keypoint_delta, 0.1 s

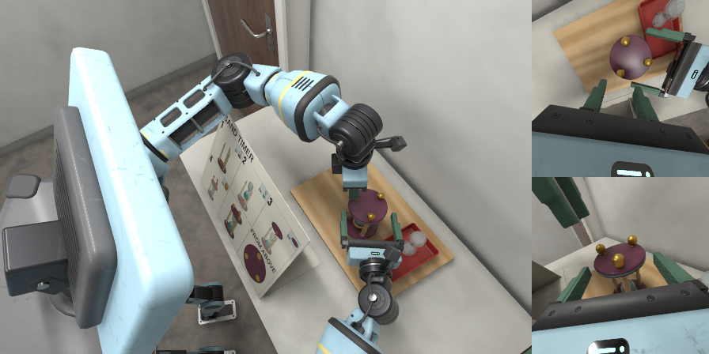R 181 749 300, 8 14 99, 100 1 -9, 110. L 138 663 348, 12 99 0, -9 1 -100, 47. Base. Camera 886, -9 86 50, 100 10 0

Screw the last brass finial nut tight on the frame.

R497488464495499500504499500 L466476502555489490497502506
